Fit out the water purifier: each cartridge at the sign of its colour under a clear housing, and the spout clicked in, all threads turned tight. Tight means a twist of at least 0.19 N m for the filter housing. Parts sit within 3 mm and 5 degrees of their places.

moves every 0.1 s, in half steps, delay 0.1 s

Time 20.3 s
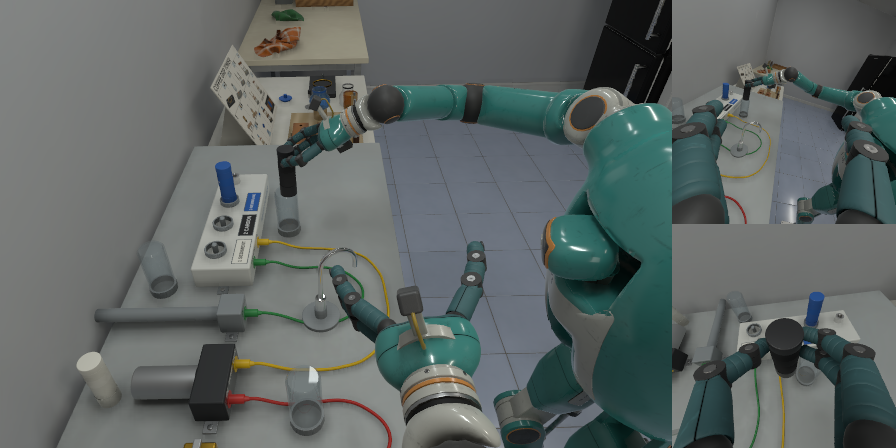C539 R463624465416553512514500599029t500477644i512524646m488523646e571615503 L517586339496507600597475506126t500575645i512426647m488426647e570636270

R382524496500514503500e418518423
R387542505501512504500e434518427
R398550512501512504500e444514429
R412552513500510503500e452512433
R434540511500508503500e465506446
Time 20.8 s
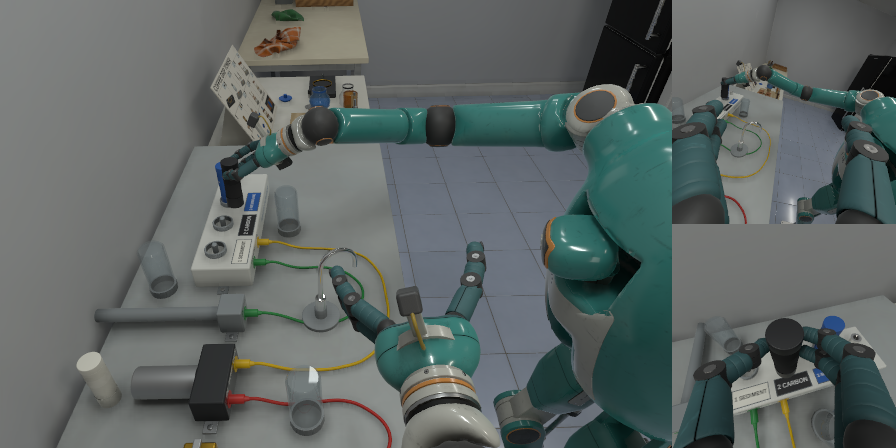C539 R437634467418553521525500597029t500477644i512524646m488523646e553618483 L517586339496507600597475506126t500575645i512426647m488426647e570636270

R455530509501506504500e475502461
R475516508e488502479
hold
R498500501
hold
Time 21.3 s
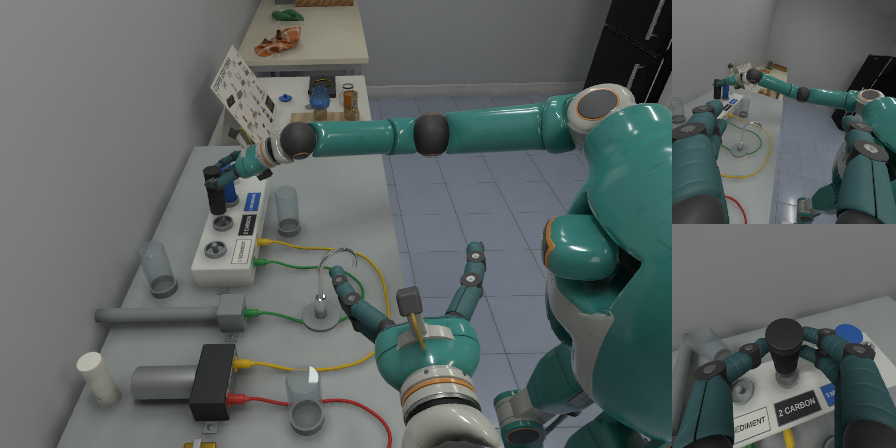C539 R431638468417551523527500596029t500477644i512524646m488523646e549619477 L517586339496507600597475506126t500575645i512426647m488426647e570636270

hold
R498514501500500497500
R498526501502500493500
R500528500
R501526502
R501528502
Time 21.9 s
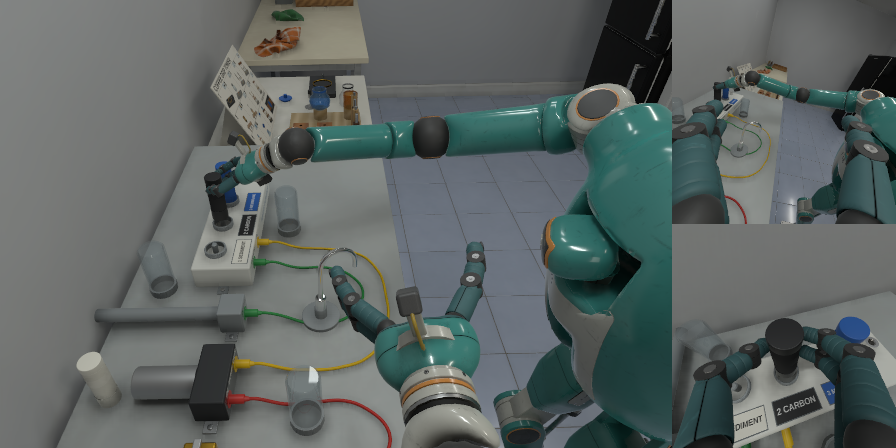C539 R431645469419553524527498596029t500477644i512524646m488523646e549620475 L517586339496507600597475506126t500575645i512426647m488426647e570636270

R500526500
R500528500
R500530500
R500534500
R498536501t500529487
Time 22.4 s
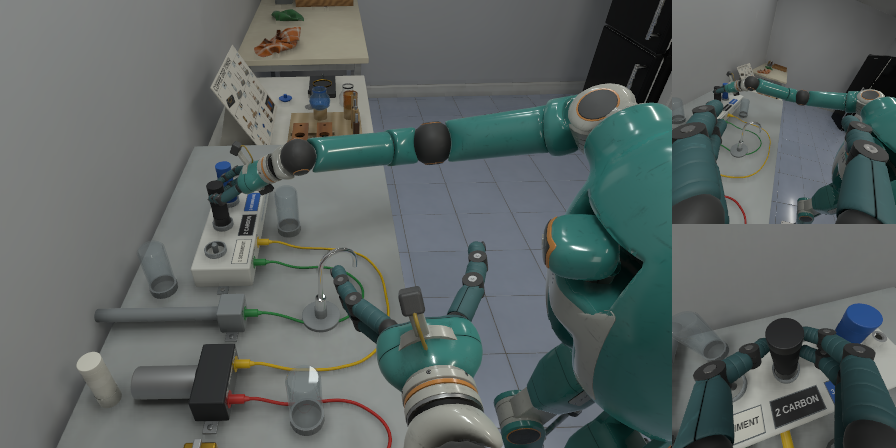C539 R431649468418552524527498596029t500478644i512525646m488523646e550623474 L518586339496507600597475506126t500575645i512426647m488426647e571636270

R498532501
Rt500530486i500473490
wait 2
R498520501t500516494i500486496m500487496
R498514501t500499500i500499500m500499500
R498508501t500498500i500501500m500501500
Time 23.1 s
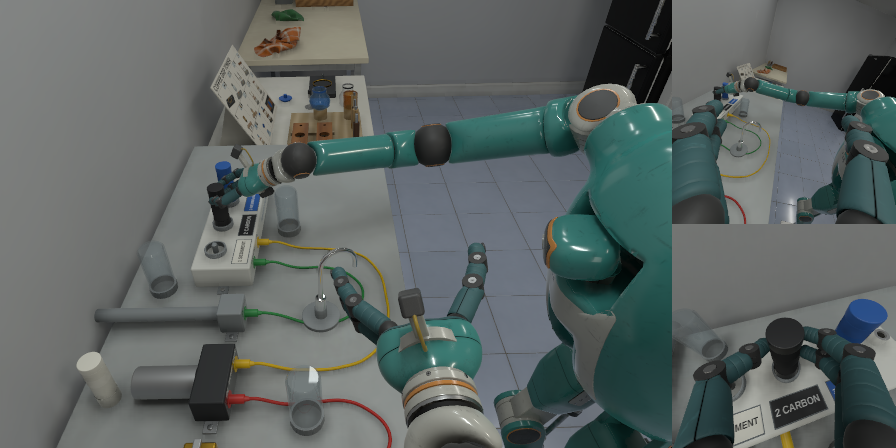C539 R431650468418552524527498596031t500477644i512526646m488524646e550623474 L518587339496507600597475506126t500575645i512426647m488426647e571636270

R498502501t500497500i500502500m500502500
R500492500t500497500i500504500m500503500
R504488499t500492500i500508500m500508500
R522486495t500491501m500509500e509496521
R538476489t500495501i500503500m500504500e519498536
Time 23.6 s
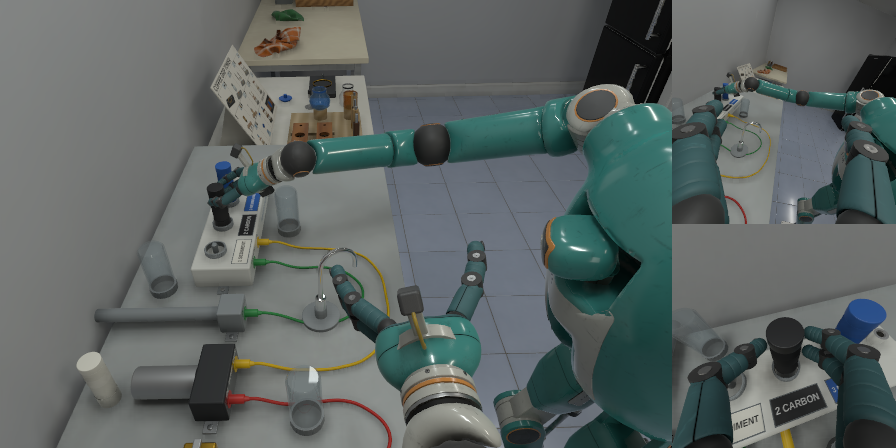C539 R433648468419553524527498596048t500467645i512533647m488533646e550623476 L517586339496507600597475506126t500575645i512426647m488426647e570636270

R556456480500494497500t500494501i500505500m500506500e527494548
R568440470499488496500
R575440459498476494500t500496500
R576462450496466493500
R570502453498466494500
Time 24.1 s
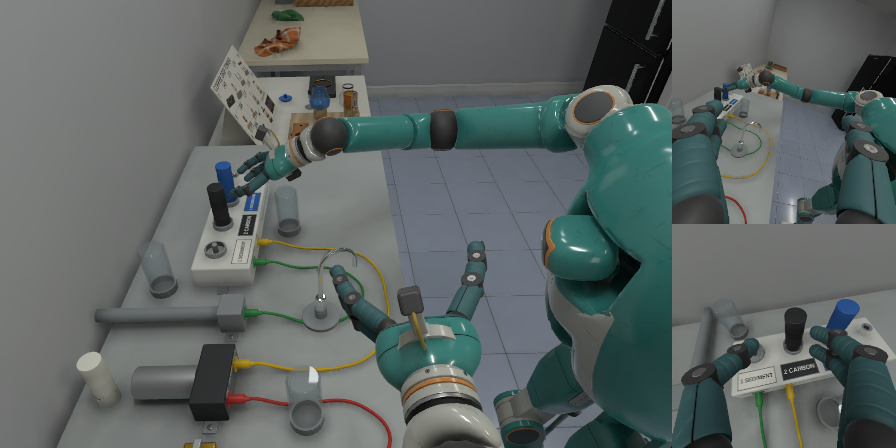C539 R450635458418556510511499599057t500463645i512537647m488537646e560621490 L518586339496507600597475506126t500575645i512426647m488426647e570636270

R556538458497472497500e542512535
R538546471499480498500
R524532482499486498500
R511518491
R503506497
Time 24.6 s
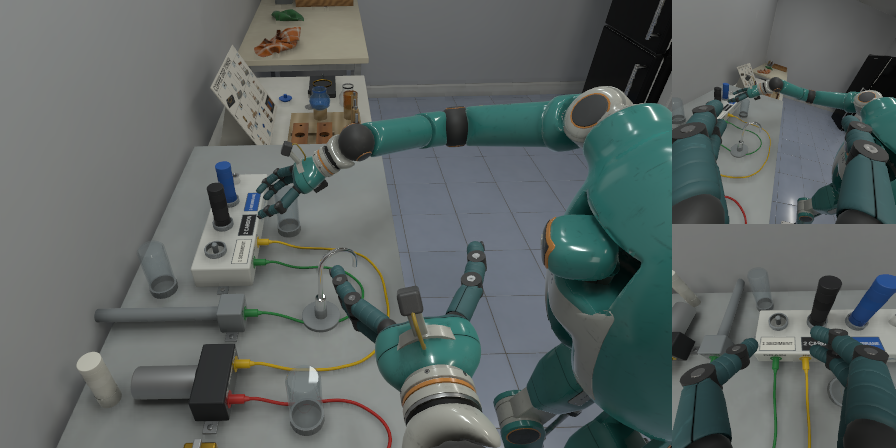C539 R460643451418557495494500600057t500462645i512537647m488537646e567624496 L517586339496507600597475506126t500575645i512426647m488426647e570636270

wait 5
R498502501
hold
hold
hold
B501499503
B504495511
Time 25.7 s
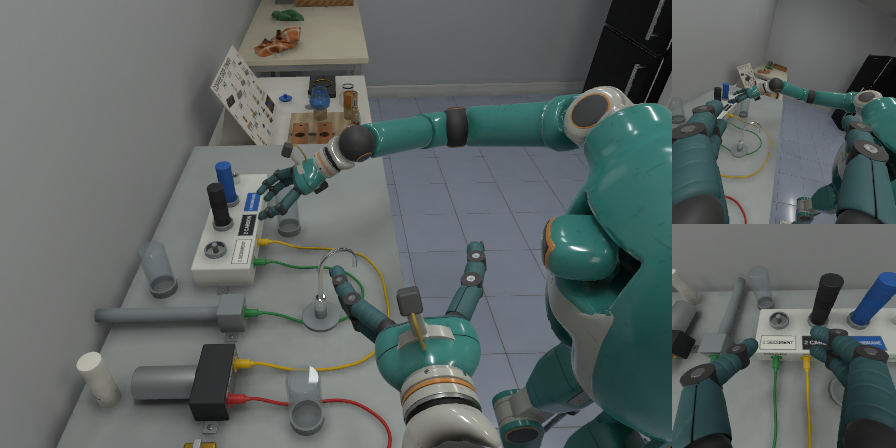C539 R460643451418558495494500600057t500462645i512537647m488537646e566624496 L517586339496507600597475506126t500575645i512426647m488426647e571636270

B508489523
B512483534
B516477545
B520473554
B523470561
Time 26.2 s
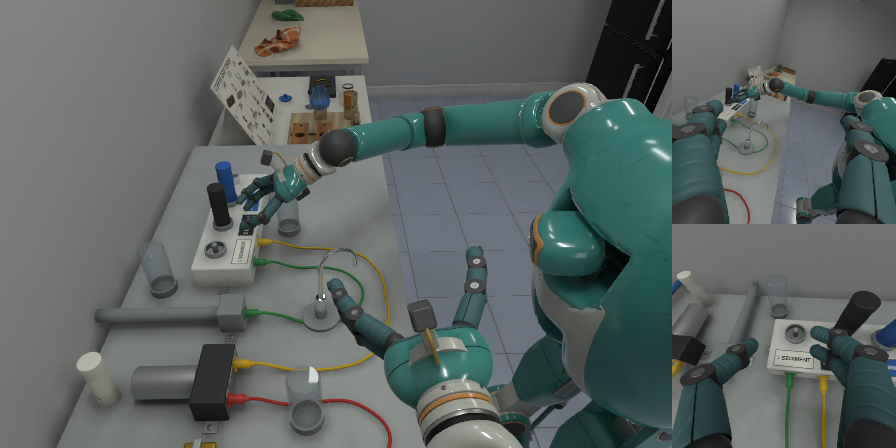C539 R446643438419558485482500598057t500462645i512537647m488537646e543624496 L517586335484507598595475518126t500575645i512426647m488426647e579636272

B525468565
B525467568
B526467569
B525468567
B524469564
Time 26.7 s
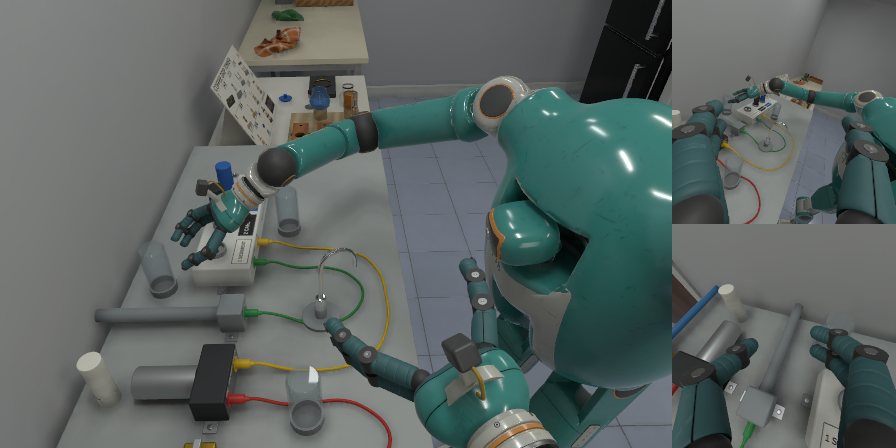C539 R422643407426558466458500591057t500462645i512537647m488537646e501624487 L516586325459507591588475541126t500575645i512426647m488426647e592636281

B521472558
B518476550
B515480540
B511485530
B506491518
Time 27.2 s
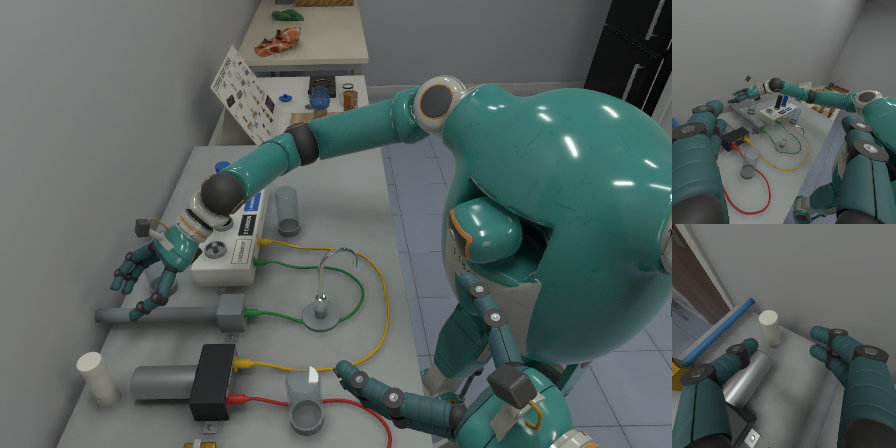C539 R409644380434558452441500581057t500462645i512537647m488537646e473624475 L517586318443507582578475557126t500575645i512426647m488426647e600636288

B502497507
hold
hold
hold
hold
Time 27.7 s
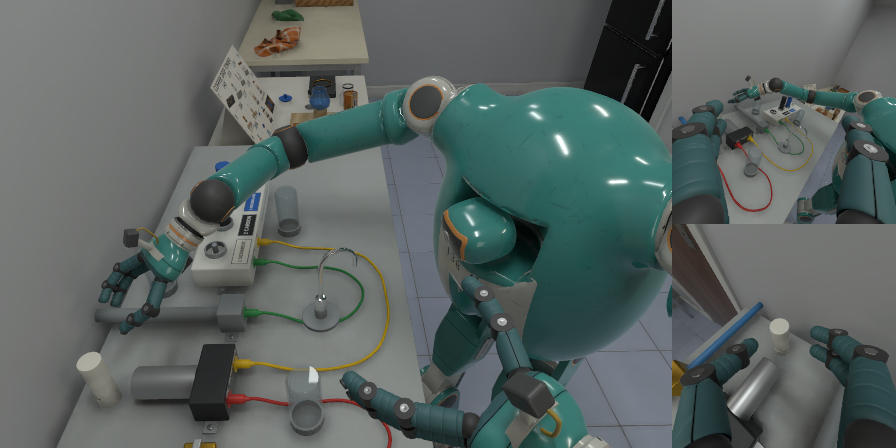C539 R408643377435558451439500580057t500462645i512537647m488537646e472624474 L518586317441507580577475559126t500575645i512426647m488426647e601636288

hold
hold
R502502499
R504520492497498503500
R506538485495496507500
R507544484495496507500
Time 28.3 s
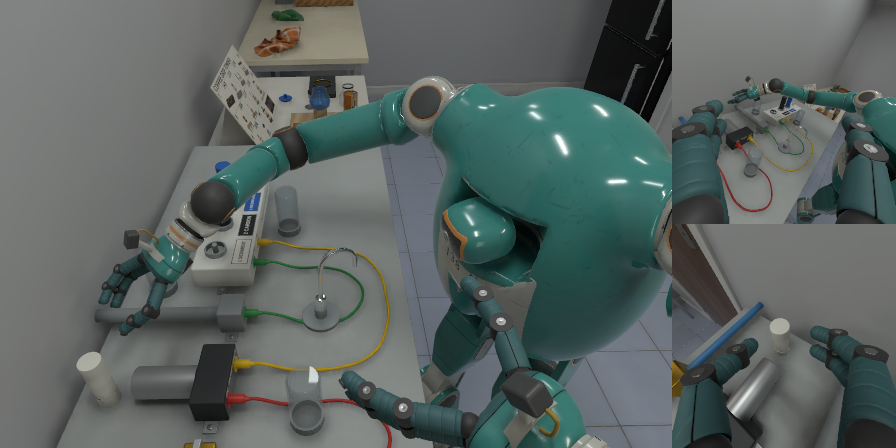C539 R408647376435556449439500579057t500462645i512537647m488537646e473627474 L518586317441507580577475559126t500575645i512426647m488426647e601636289

R507538484495498507500
R505524491
R502512496
hold
hold
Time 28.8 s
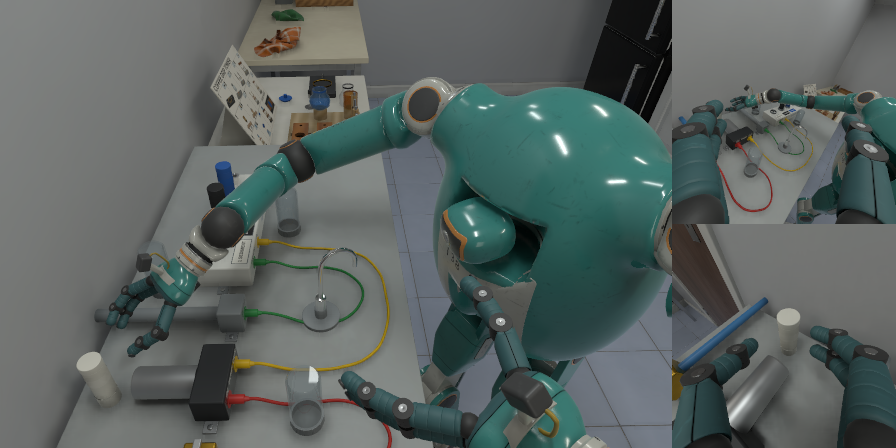C539 R409653373433552447438500578057t500462645i512537647m488537646e475632473 L518586317441507580577475559126t500575645i512426647m488426647e601636288

hold
R486510493
R471522487
R463530481t500508499i500494499m500494500e495500473
R460532476t500503500i500497500m500497500
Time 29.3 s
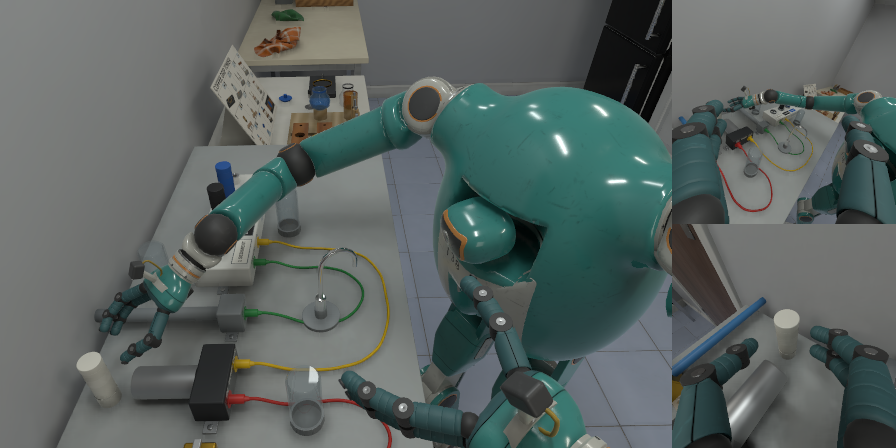C539 R403658370433552447438500578052t500465645i512535646m488535646e475632469 L518586317441507580577475559126t500575645i512426647m488426647e601636289

R464528475t500504500i500495500m500495500
R471524480t500504501i500496501m500495501
R479516484i500495500
R487512490t500504500i500495500m500495500
R491506492t500505500i500495500m500495500
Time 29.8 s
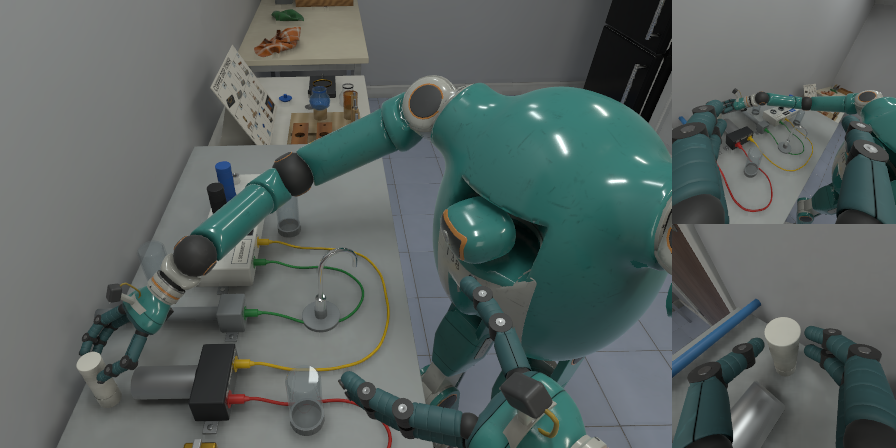C539 R397664366433552447438500578042t500470646i512529647m488529647e474633460 L518586317441507580577475559126t500575645i512426647m488426647e601636289

R493504495t500505500i500495500m500494500
R497504497t500505500i500495500m500495500
Rt500505500i500495500m500495500
R500500500t500502499i500498499m500498499
Rt500515495i500489497m500488497
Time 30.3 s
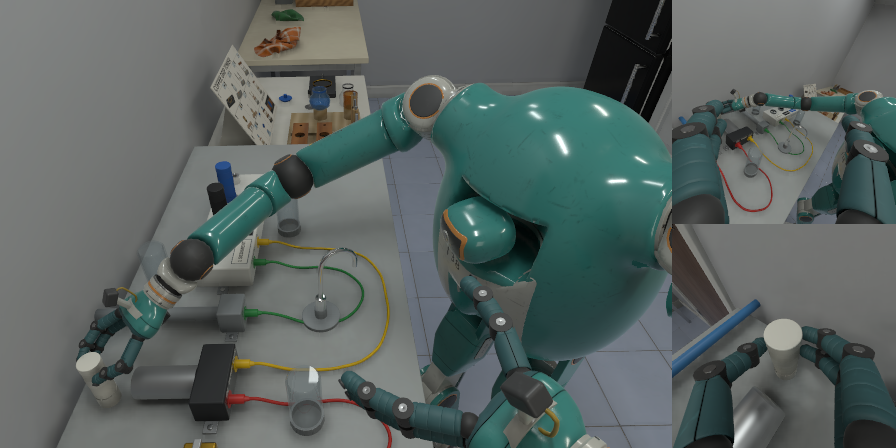C539 R396664365433552447438500578033t500474646i512525647m488525647e474633459 L518586317441507580577475559126t500575645i512426647m488426647e601636289

Rt500527489i500480493m500479493
Rt500533484i500475490m500474490
R500496500i500475490
R501478504t500532484i500473490m500473489
R503454510
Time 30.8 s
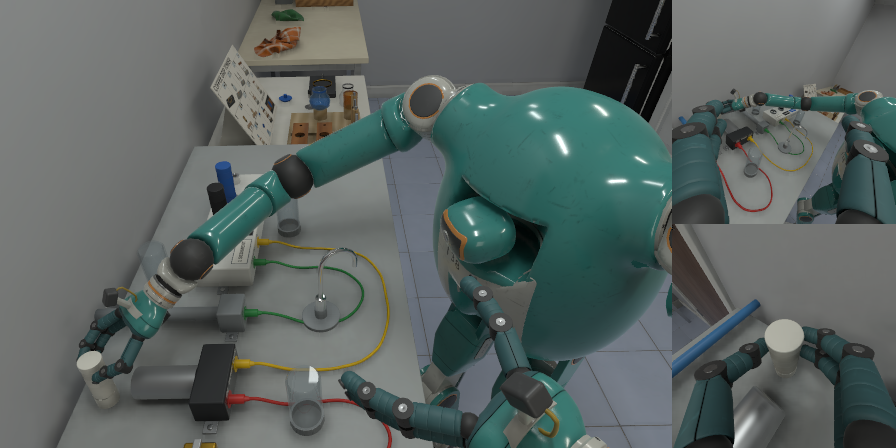C539 R396662365433552447438500578029t500477645i512524646m488524647e474633460 L518586317441507580577475559126t500575645i512426647m488426647e601636289

R512430527500506500500e487470531
R520414546502512499500
R527410564500514497500
R534418576500516497500
R538440590503518497500e504468574
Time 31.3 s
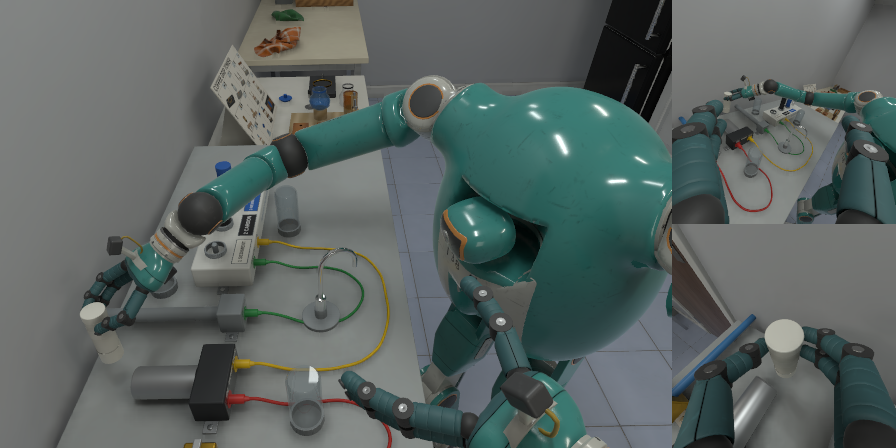C539 R402640379429553454446500584029t500477645i512524646m488523647e472625473 L518586317441507580577475559126t500575645i512426647m488426647e601636289

R542458601502518499500e513468585
R545476608500516497500e525474593
R548486611499516498500e537474594
R548498611500518500500e545472595
R548502611500516500500e557496588
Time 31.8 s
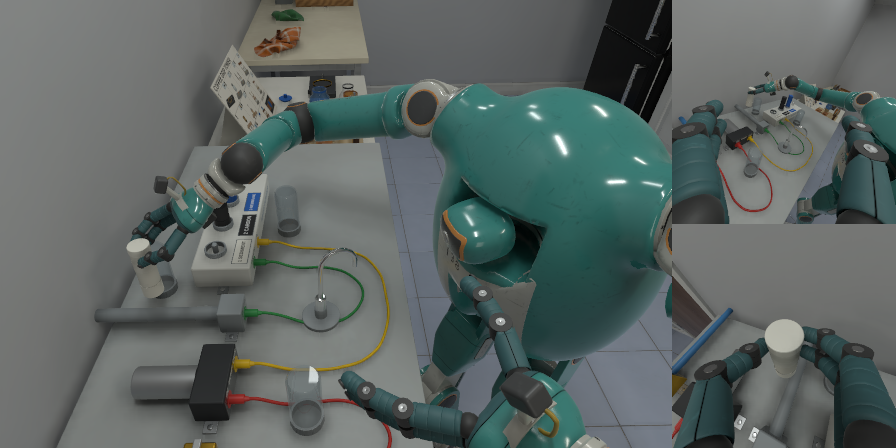C539 R415633408423554466460500592029t500477645i512524646m488523647e480617498 L518586317441507580577475559126t500575645i512426647m488426647e601636289

R548510611500516500500e572532578
R546514610500518500500e580552569
R543514605500518503500e582540562
R538520596500516503500e581520560
R529516572500512503500
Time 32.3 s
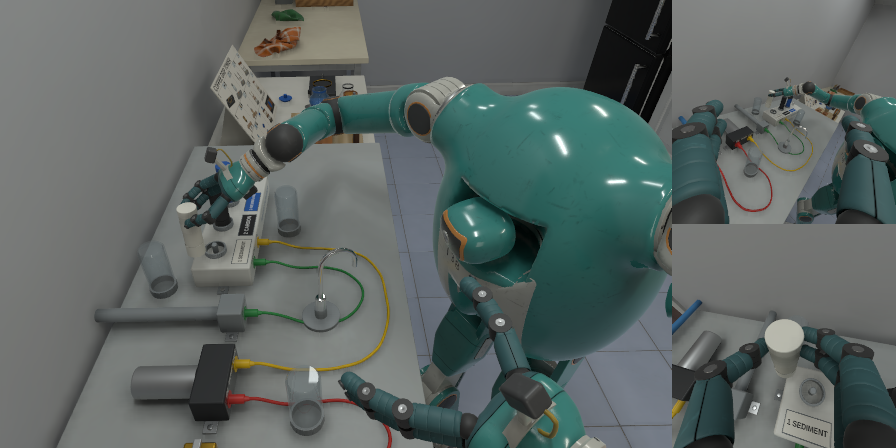C539 R427637436418552478474500596029t500477645i512524646m488523647e501625517 L518586317441507580577475559126t500575645i512426647m488426647e601636289

R521516550500508500500
R510510528
R503502510
hold
R500502500
hold
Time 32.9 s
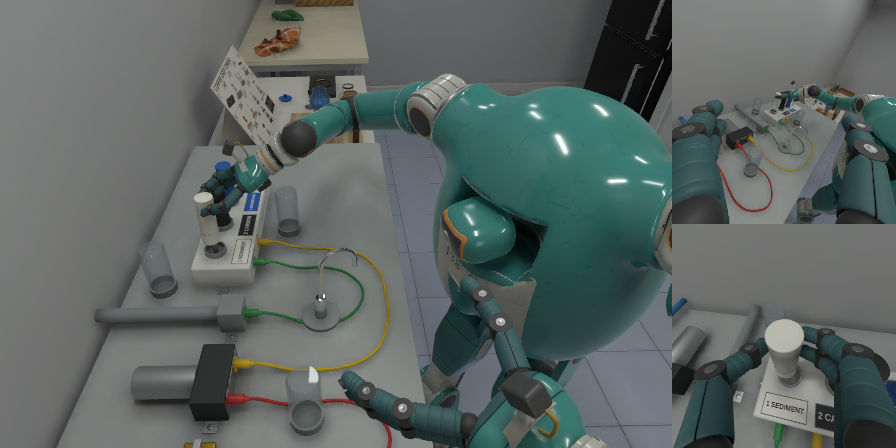C539 R430639443417552480477500597029t500477645i512524646m488523647e508626521 L518586317441507580577475559126t500575645i512426647m488426647e601636289

hold
R500504503502500499500
R498508507503500497500
R499510508503500497500
R499512506503500497500
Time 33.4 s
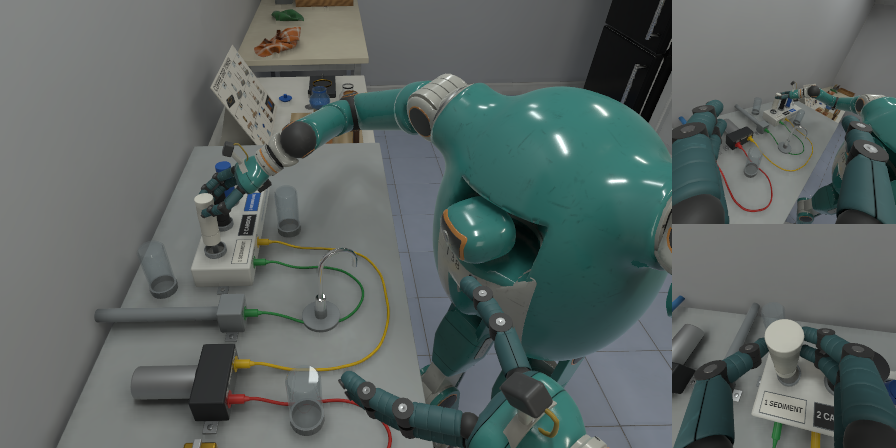C539 R430640444418554481477499597029t500477645i512524646m488523647e508625522 L518586317441507580577475559126t500575645i512426647m488426647e601636289

R500518503
R500524500e506508501
R500528500e507510499
R500528500e507510499
R500526500
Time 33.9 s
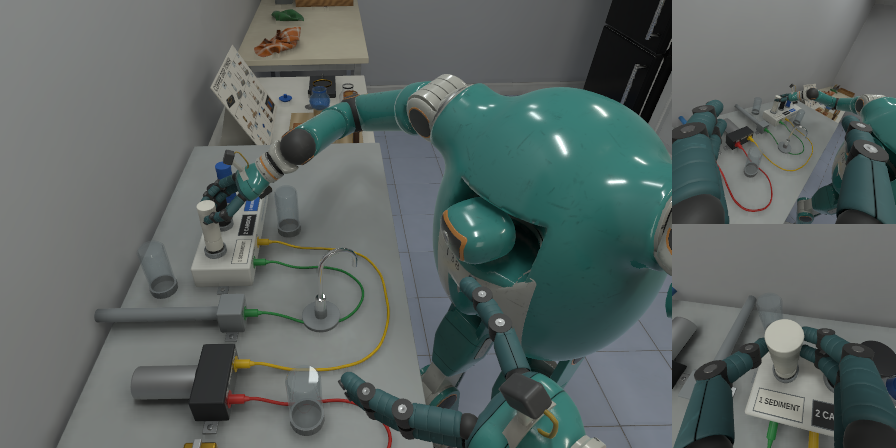C539 R430646445418555482477498597029t500477645i512524646m488523647e510628522 L518586317441507580577475559126t500575645i512426647m488426647e601636288

R500532500
R501534502
R501534502t500531486i500473489
R501528502
Rt500531485i500474490
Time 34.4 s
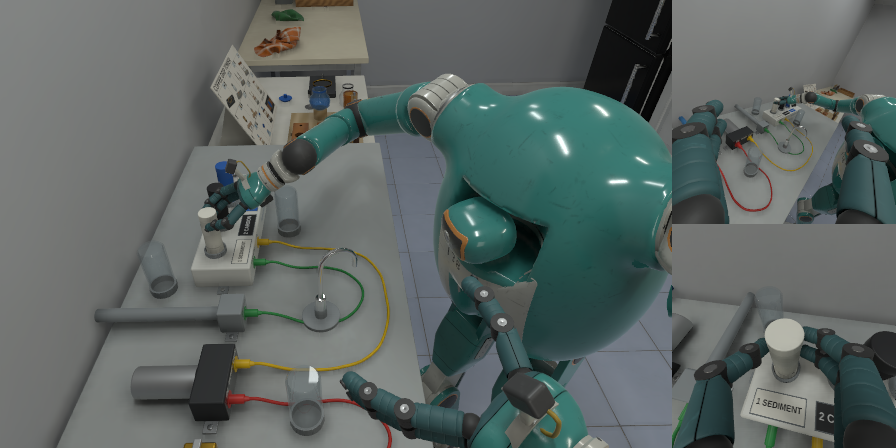C539 R430650444417553481477498597029t500477644i512524646m488524646e512631521 L518586317441507580577475559126t500575645i512426647m488426647e601636289

hold
hold
R501518502t500524490i500480493m500479493
R501512502t500509497i500493498m500493498
R500506503t500499500i500501500m500501500
R500502503t500498500i500502500m500502500
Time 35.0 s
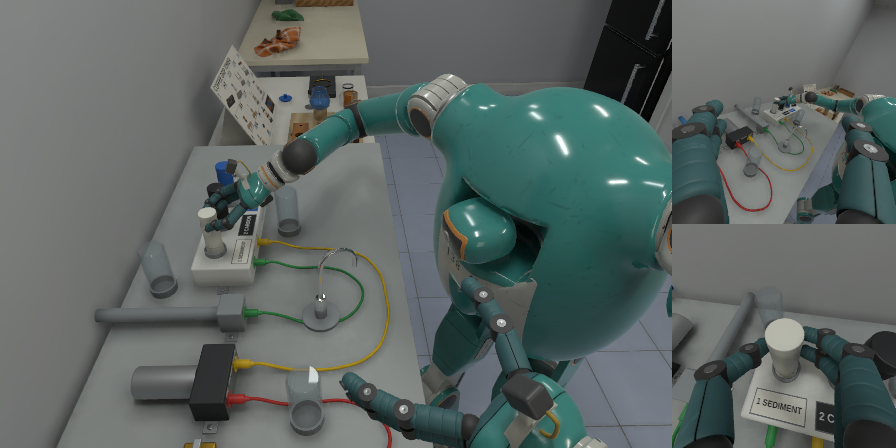C539 R430649444418554482477498597031t500477644i512525647m488525646e511630521 L518587317441507580577475559126t500575645i512426647m488426647e601636288

R501500502t500497500i500503500m500503500
R504494502t500497500i500504500m500504500
R519484505t500490500i500509500m500509500e506486511
R532472507502500499500t500494501i500504500m500504500
R516450497509496492500t500488501i500510500m500510500
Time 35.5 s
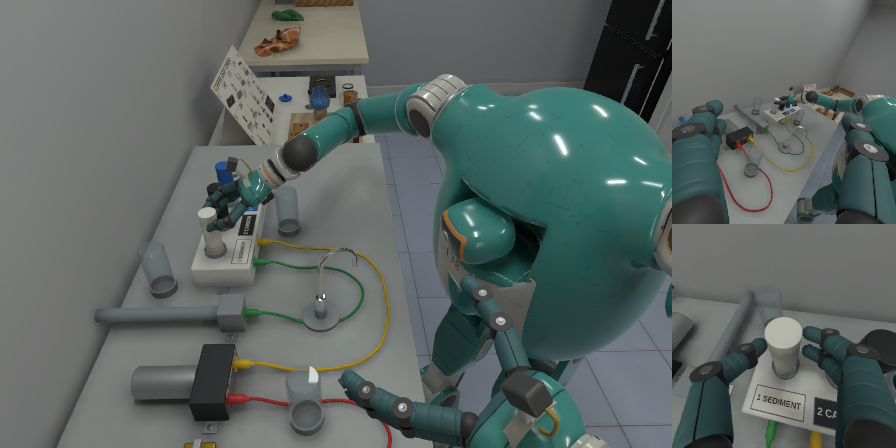C539 R433647445418555482477498597045t500469645i512531647m488531647e512627523 L518586317441507580577475559126t500575645i512426647m488426647e600636288

R492434481517490486500t500487501i500512500m500512500e433426491
R484446459520488483500t500489500e413418473
R491468442520486483500e413414461
R496480436520486483500e419422453
R503482435518486485500e427440441
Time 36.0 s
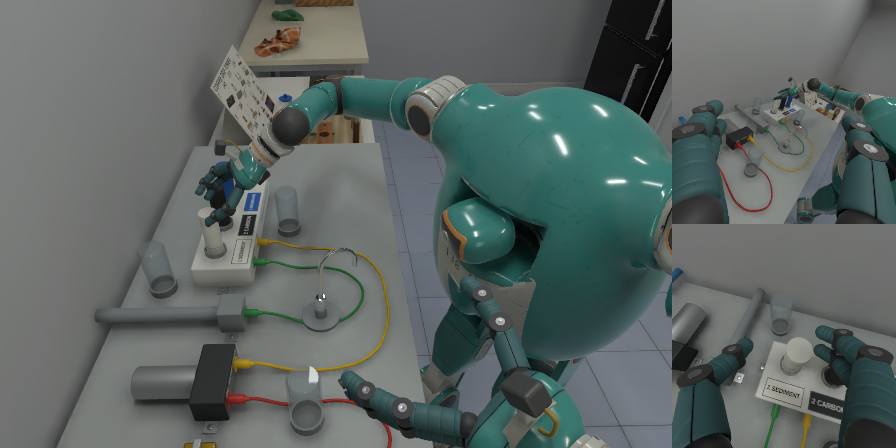C539 R432635436428567484467487593070t500456646i512543647m488543647e491607515 L518586317441507580577475559126t500575645i512426647m488426647e600636288

R514488432517486483500e435472437
R521494428516486484500
R529494419516484484500
R539496403519480482500
R547496388521476478500e437510368
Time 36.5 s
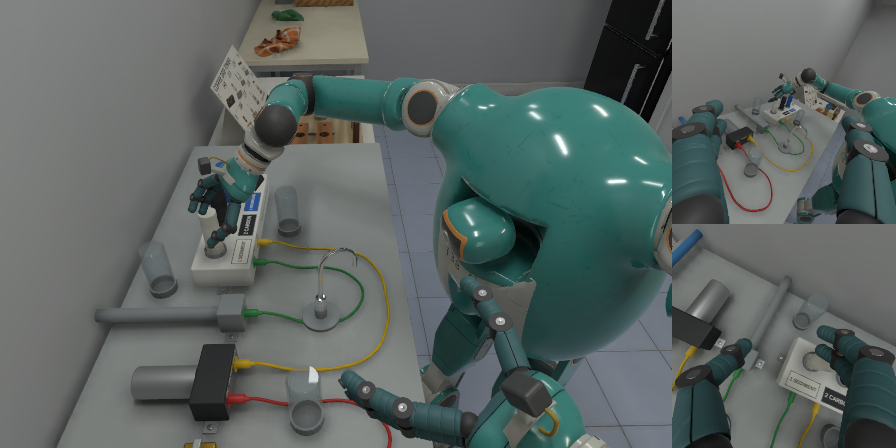C539 R438633416441580487452478585071t500455645i512544647m488543647e473607491 L518586317441507580577475559126t500575645i512426647m488426647e601636288

R552498384521474475500e445472371
R553500389519474476500e457446382
R557504393518476478500e471444386
R561508395516474476500e483452389
R566516398515472474500e494468393
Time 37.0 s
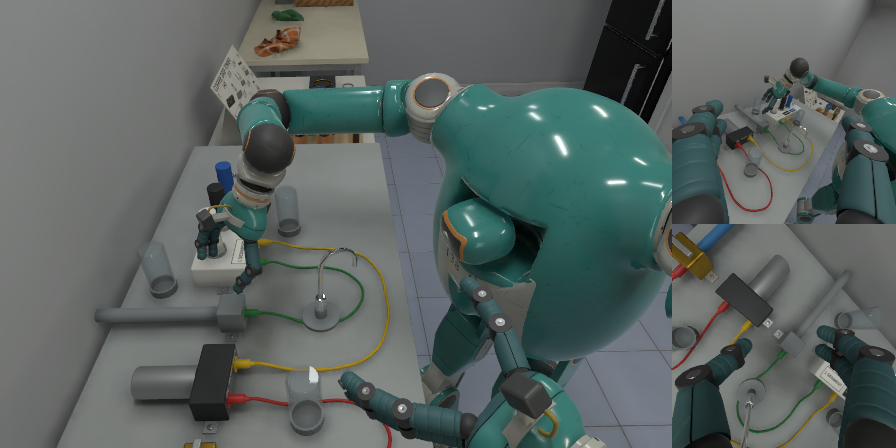C539 R453634386463593493429477566071t500455645i512544647m488543647e463596458 L518586317441507580577475559126t500575645i512426647m488426647e600636288

R569524404514472473500e501480398
R573528409511472473500e509496401
R576532416510474474500e516514406
R574534426508476478500
R564532439505478481500
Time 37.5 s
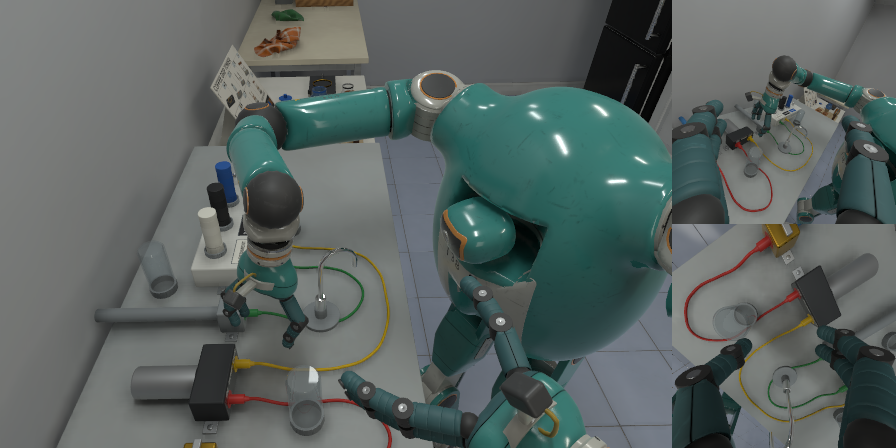C539 R473641361489599498410491543071t500455645i512544647m488544647e466596431 L518586317441507580577475559126t500575645i512426647m488426647e601636289

R550526456503482485500
R532518473501490489500
R515510487501496494500
R505504496
R502500499
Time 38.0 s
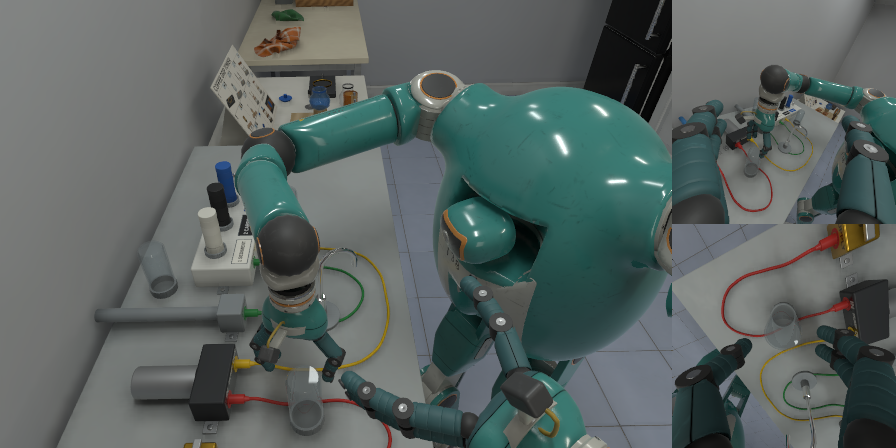C539 R483646352500600500406500533071t500455645i512544647m488544647e469600423 L518586317441507580577475559126t500575645i512426647m488426647e601636289

hold
R500500500
hold
R500506503t500502500i500499500m500499500
R504518507t500506500i500496500m500495500
R505530509t500505500i500495500
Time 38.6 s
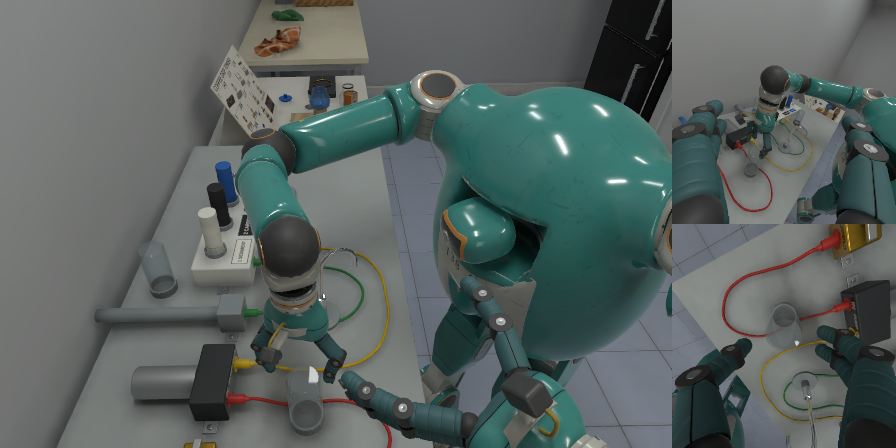C539 R484647352500600500406500533070t500456645i512544647m488543647e469601424 L518586317441507580577475559126t500575645i512426647m488426647e601636289

R504534507t500505500i500495500m500495500
R501534504t500505500i500495500m500495500
R500526500t500505500i500495500m500495500
R500520500t500505500i500495500m500495500
R500514500t500505500i500495500m500495500
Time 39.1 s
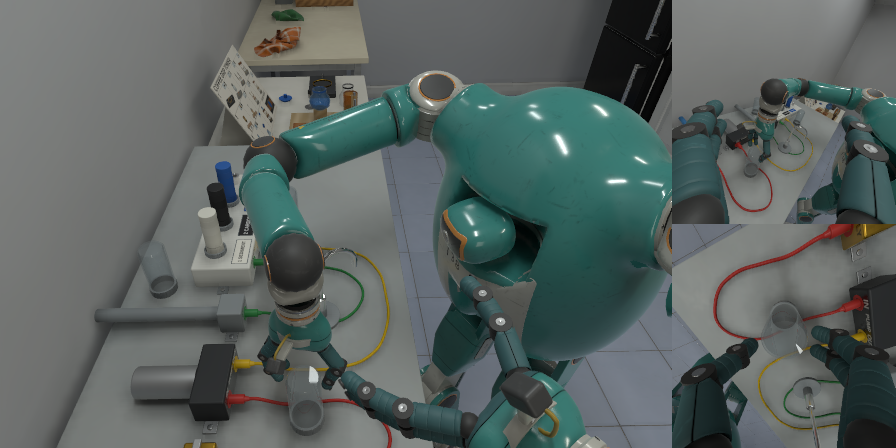C539 R484655353500600500406500533055t500464646i512536647m488536647e469605425 L518586317441507580577475559126t500575645i512426647m488426647e601636289

R500508500t500505500i500495500m500495500
Rt500499500i500499500m500499500
Rt500504499i500497499m500497499
Rt500510498i500493499m500494499
R500502500t500515497i500490498m500491498
hold
Ri500489498m500490498
R498494501500496500500
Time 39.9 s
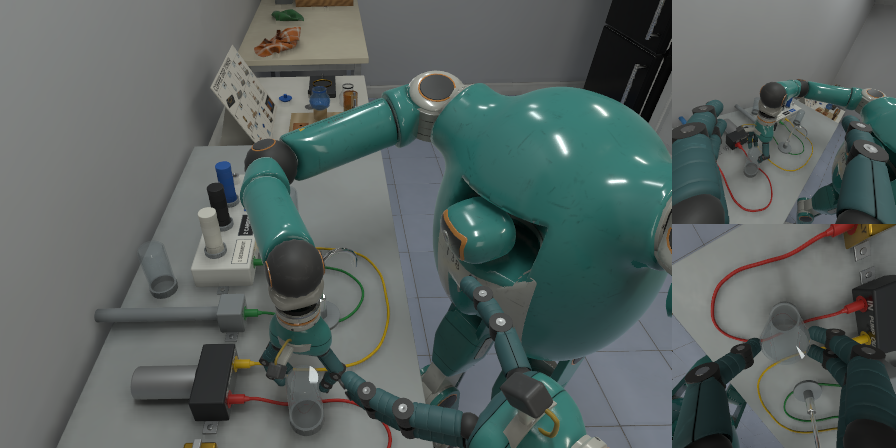C539 R484657353500600500406500533049t500467645i512534646m488533646e469606425 L518586317441507580577475559126t500575645i512426647m488426647e601636289

R495476507500490500500
R487456519500476500500
R475448539500450500500
R466450556500428500500
R461454566501418502500e480464566
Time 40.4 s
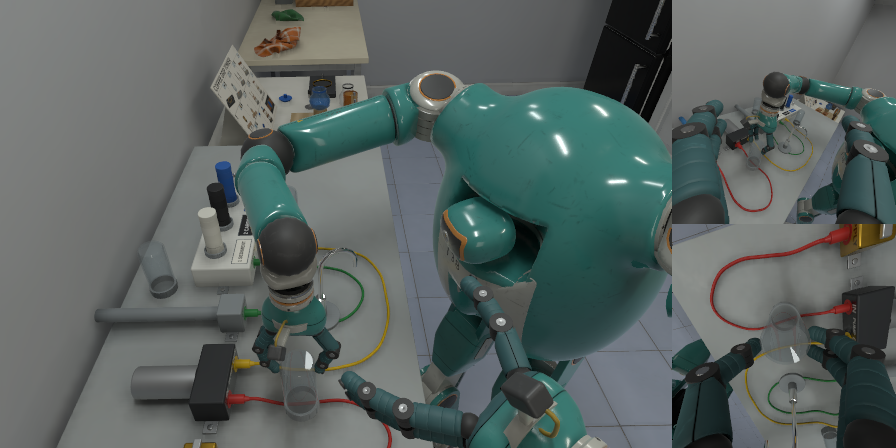C539 R480648359500600500400500505049t500467645i512534646m488533646e466600433 L518586317441507580577475559126t500575645i512426647m488426647e601636289

R460458567503414500500
R458460566503412500500
R458462566500412500500
R458462566500412500500
R460462567503412500500
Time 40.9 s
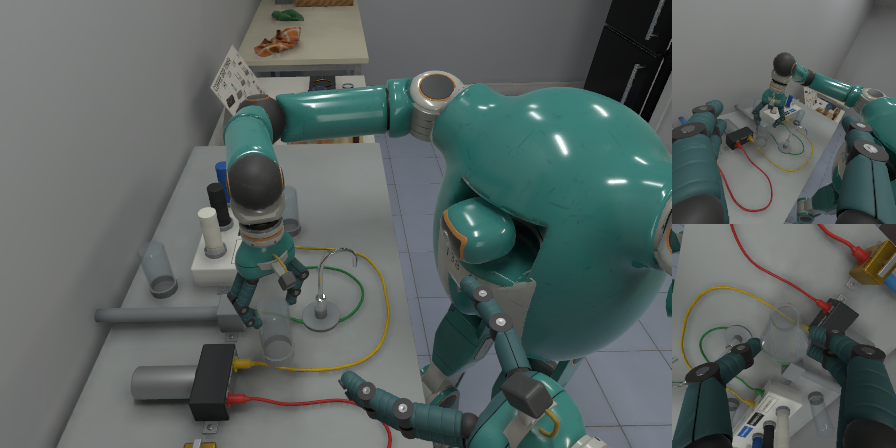C539 R469636378500600499428499431049t500467645i512534646m488533646e463593452 L518586317441507580577475559126t500575645i512426647m488426647e601636289

R460462567503412500500e503468563
R460462564501412502500e506456567
R458460566501412502500e510460565
R458460566503412500500e512474558
R458460566501412502500
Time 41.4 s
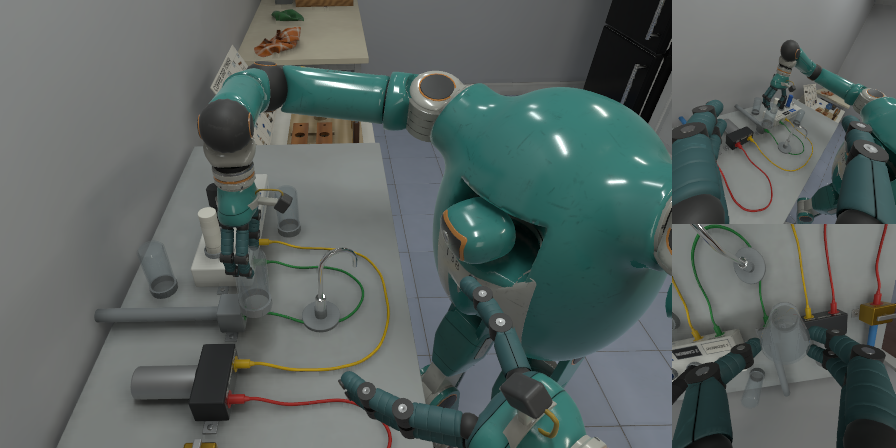C539 R458626396500600500502500400049t500467645i512534646m488533646e465584470 L518586317441507580577475559126t500575645i512426647m488426647e601636288

R458462566500412500500
R461464566502412499500
R460464567503412500500
R458466566501412502500e521472545
R458470566501412502500e524468545
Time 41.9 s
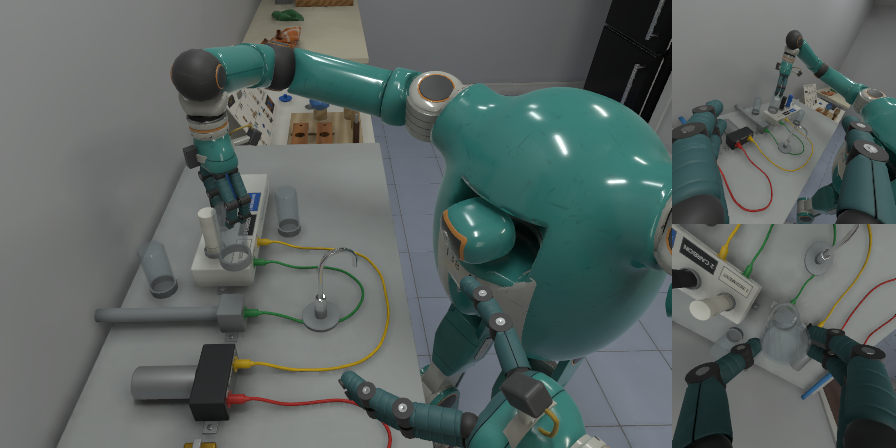C539 R447615415500600500575500434049t500467645i512534646m488533646e469579483 L518586317441507580577475559126t500575645i512426647m488426647e601636289

R460472567501412502500e522478539
R458478568503412500500
R457482567501412502500
R458490566501414502500
R463498562501420502500
